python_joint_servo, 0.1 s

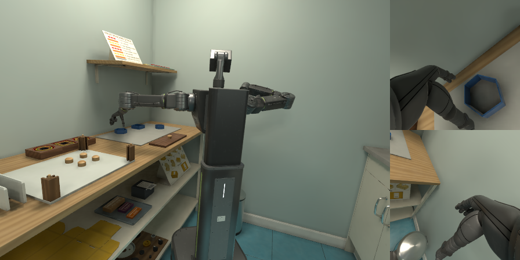R joints 141 84 -119 138 79 -79 54, 408 -288 225, 0 0 -100, 100 0 0, 81, tips 13 -10 103, 18 89 104, 3 90 105, -11 90 102, -24 88 86. L joints 81 79 -88 82 53 -69 74, 512 597 78, 0 2 -100, -49 -87 -2, 81, tips 13 11 103, 20 -88 105, 5 -89 105, -8 -34 55, -18 -32 50. Torso joints 724. Base. Camera -1089 419 406, 94 -25 -22, -24 -97 6
right.servo_j([2.459, 1.471, -2.079, 2.400, 1.387, -1.373, 0.942])
right.gripper.move(0.081)
right.move_thumb(0.013, -0.010, 0.103)
right.move_index(0.018, 0.089, 0.104)
right.move_middle(0.003, 0.090, 0.105)
right.move_ring(-0.011, 0.090, 0.102)
right.move_little(-0.024, 0.088, 0.086)
left.servo_j([1.410, 1.374, -1.532, 1.436, 0.918, -1.203, 1.286])
left.gripper.move(0.081)
left.move_thumb(0.013, 0.011, 0.103)
left.move_index(0.020, -0.088, 0.105)
left.move_middle(0.005, -0.089, 0.105)
left.move_ring(-0.008, -0.034, 0.055)
left.move_little(-0.018, -0.032, 0.050)
torso.move(0.724)
base.move(0.000, 0.000, 0.000)

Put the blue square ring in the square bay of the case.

right.servo_j([2.465, 1.473, -2.074, 2.413, 1.391, -1.382, 0.950])
left.servo_j([1.409, 1.386, -1.532, 1.445, 0.920, -1.198, 1.286])
left.move_index(0.020, -0.089, 0.105)
left.move_little(-0.017, -0.033, 0.049)
base.move(0.023, -0.018, -0.033)
